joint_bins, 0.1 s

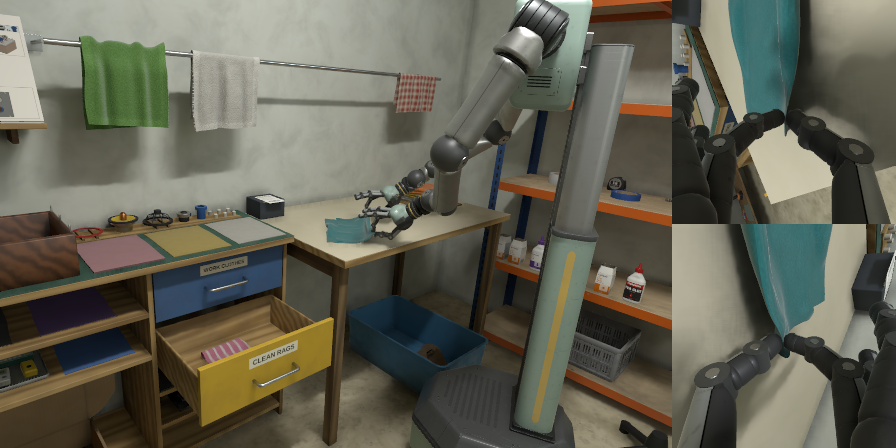R joints 12 33 -43 68 -7 -5 38, 603 -231 809, 71 34 -62, 57 25 79, 0, tips 0 -11 144, 23 78 145, 0 7 145, -23 78 145. L joints 29 12 -106 70 48 -53 72, 494 3 807, 79 -2 -61, -61 -13 -79, 0, tips 0 11 144, 23 -78 145, 0 -7 145, -23 -78 145. Torso joints 933. Base. Camera 54 1472 1286, 36 -89 -29, -92 -39 6

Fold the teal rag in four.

127 128 128 128 129 130 128 0 128 128 128 128 128 128 128 128 128 128 128 128 127 127 127 126 130 128 128 0 128 128 128 128 128 128 128 128 128 128 128 128 128 128 128 128
